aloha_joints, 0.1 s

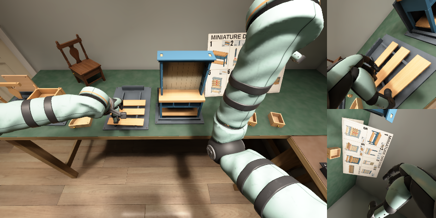R joints 70 -2 9 122 66 144 50, 503 -298 357, 8 -89 -45, 99 12 -7, 37, tips 13 5 94, 13 73 96, 5 36 62. L joints 74 64 -70 115 67 -81 97, 546 176 68, 1 0 -100, -100 5 -1, 30, tips 13 -10 91, 13 -69 92, 5 -36 62. Torso joints 186. Base. Camera 183 0 521, 66 -1 -75, -1 -100 0
[1.296, 1.110, -1.218, 2.001, 1.168, -1.410, 1.697, 0.37, 0.013, -0.010, 0.091, 0.013, -0.069, 0.092, 0.005, -0.036, 0.062, 1.215, -0.029, 0.150, 2.121, 1.148, 2.514, 0.872, 0.46, 0.013, 0.005, 0.094, 0.013, 0.073, 0.096, 0.005, 0.036, 0.062, 0.186, 0.000, 0.000, 0.000]

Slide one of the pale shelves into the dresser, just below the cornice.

[1.288, 1.099, -1.224, 1.993, 1.153, -1.412, 1.699, 0.37, 0.013, -0.009, 0.091, 0.013, -0.068, 0.092, 0.005, -0.036, 0.062, 1.215, -0.029, 0.150, 2.120, 1.148, 2.514, 0.872, 0.46, 0.013, 0.004, 0.094, 0.013, 0.073, 0.096, 0.005, 0.036, 0.062, 0.186, 0.000, 0.000, 0.000]
